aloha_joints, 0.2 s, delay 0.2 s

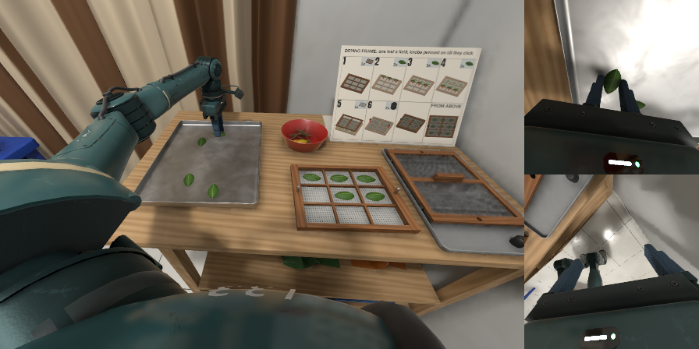R joints -27 125 24 106 118 -75 27, 418 -360 129, 0 0 -100, 0 -100 0, 110. L joints 79 51 -69 46 77 -94 -73, 551 511 19, -1 0 -100, -92 -40 1, 28. Torso joints 275. Base. Head 32 44. Camera 99 43 406, 61 38 -70, 53 -85 0
[1.371, 0.886, -1.212, 0.797, 1.341, -1.635, -1.282, 0.25, -0.474, 2.182, 0.414, 1.844, 2.064, -1.310, 0.479, 1.00, 0.275, 0.000, 0.000, 0.000, 0.558, 0.769]

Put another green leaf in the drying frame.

[1.372, 0.884, -1.211, 0.794, 1.340, -1.636, -1.318, 0.37, -0.474, 2.182, 0.414, 1.844, 2.064, -1.310, 0.479, 1.00, 0.275, 0.000, 0.000, 0.000, 0.555, 0.769]
